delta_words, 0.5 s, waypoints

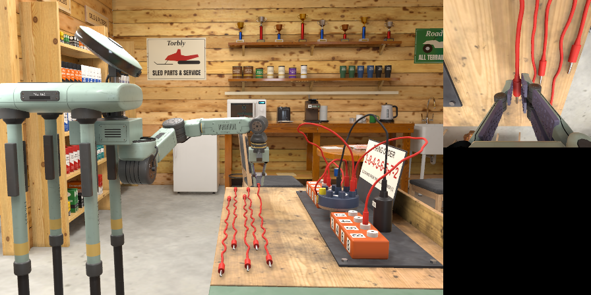R 155 360 1763, 1 99 12, -100 1 6, 15. Base. Camera 432, 0 12 99, 100 0 0

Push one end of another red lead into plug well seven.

R right 23 up 54 near 19 tipnear 37 tipleft 2 close 15
